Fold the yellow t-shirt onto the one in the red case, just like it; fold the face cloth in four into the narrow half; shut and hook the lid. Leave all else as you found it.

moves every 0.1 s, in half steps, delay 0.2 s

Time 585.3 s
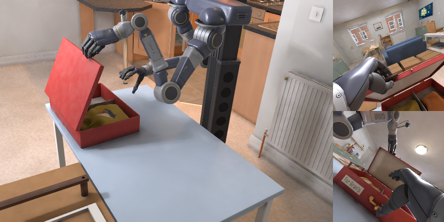C529 R464663612453558434466419453096t515488623i521606624m504606625r487607622l472605602e564651691 L433606555449585514578539548012t515467624i521439626m504439625r488439621l473437609e513642545

L534522525494504510500
L534524525494504510500
L534526525494506510500
L534528525494506510500
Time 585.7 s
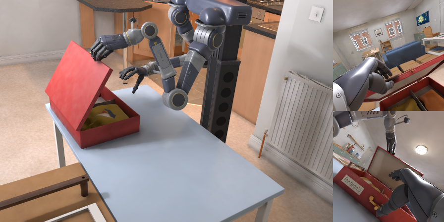C529 R464663612453558434466419453096t515488623i521606624m504606625r487607622l472605602e564651691 L440611560443581512576547544012t515467624i521439626m504439625r488439621l473437609e523651551

L533530522494506510500
L533532522494504510500
L531534523493504512500
L529534522493506512500
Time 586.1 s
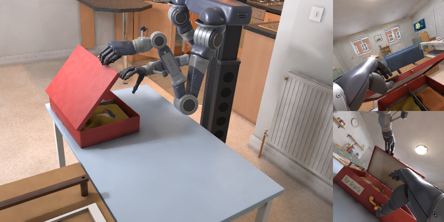C529 R464663612453558434466419453096t515488623i521606624m504606625r487607622l472605602e564651691 L447618565437577511574555539013t515467624i521439626m504439625r488439621l473437609e539660564

L528534519494506510500
L528534519493506508500
L526534518493506508500
L522534518493506508500
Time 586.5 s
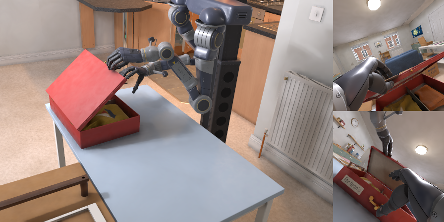C529 R464663612453558434466419453096t515488623i521606624m504606625r487607622l472605602e564651691 L453626569431572509571563532013t515467624i521439626m504439625r488439621l473437609e557664583

L521536515494506506500
L521536515494506506500e552474568
L518534513493506508500t501500500e549472555
L516532512491504507500
